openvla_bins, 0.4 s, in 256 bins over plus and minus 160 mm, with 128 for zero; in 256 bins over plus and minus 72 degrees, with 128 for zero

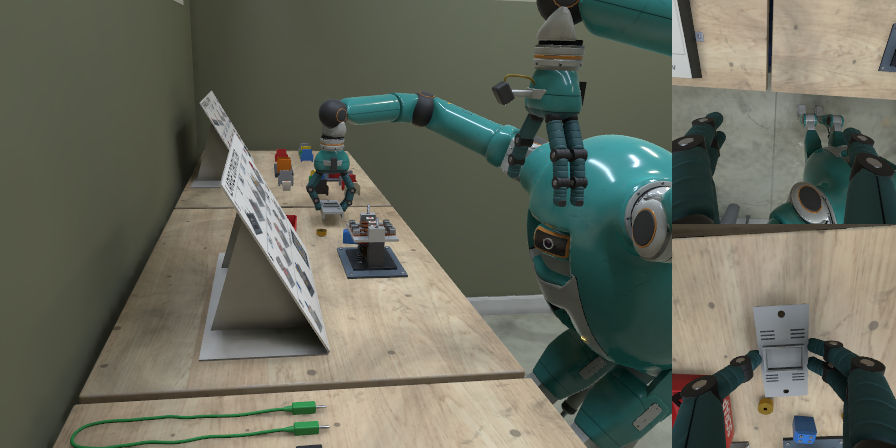R -14 -51 1395, -3 94 33, 99 -2 14, 47, tips 0 -32 145, 12 32 147, -12 32 147. L 279 -60 734, -3 95 32, -15 -32 94, 126, tips 0 75 145, 12 -74 147, -12 -74 147. Base. Camera 443, 3 -95 -32

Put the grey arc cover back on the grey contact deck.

138 116 93 128 128 128 65 128 128 128 128 128 128 128 128 128 128 128 128 128 128 128 255 128 128 128 128 128 128 128 128 128 128 128 128
